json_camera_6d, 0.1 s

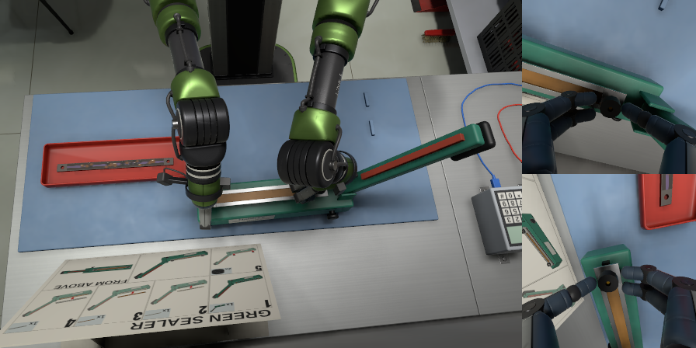R -109 52 826, -7 30 95, 1 -95 31, 30, tips 0 -24 130, 12 23 131, -12 23 130. L 124 34 849, -7 32 94, 94 -30 17, 31, tips 0 24 130, 12 -24 131, -12 -24 130. Base. Camera 1756, 6 -32 -95
{"right": {"position": [-0.109, 0.052, 0.826], "rotation": [-0.998, -0.027, -0.063, 0.006, -0.952, 0.305], "gripper": 0.030, "thumb": [0.000, -0.024, 0.130], "index": [0.012, 0.023, 0.131], "middle": [-0.012, 0.023, 0.130]}, "left": {"position": [0.124, 0.034, 0.849], "rotation": [-0.341, -0.897, 0.281, 0.938, -0.303, 0.171], "gripper": 0.031, "thumb": [0.000, 0.024, 0.130], "index": [0.012, -0.024, 0.131], "middle": [-0.012, -0.024, 0.130]}, "base": [0.000, 0.000, 0.000]}

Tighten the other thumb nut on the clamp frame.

{"right": {"position": [-0.109, 0.053, 0.826], "rotation": [-0.994, 0.065, -0.089, -0.090, -0.947, 0.308], "gripper": 0.030, "thumb": [0.000, -0.024, 0.130], "index": [0.012, 0.023, 0.130], "middle": [-0.012, 0.023, 0.131]}, "left": {"position": [0.125, 0.033, 0.848], "rotation": [-0.429, -0.866, 0.257, 0.901, -0.390, 0.190], "gripper": 0.031, "thumb": [0.000, 0.024, 0.130], "index": [0.012, -0.024, 0.130], "middle": [-0.012, -0.024, 0.130]}, "base": [0.000, 0.000, 0.000]}
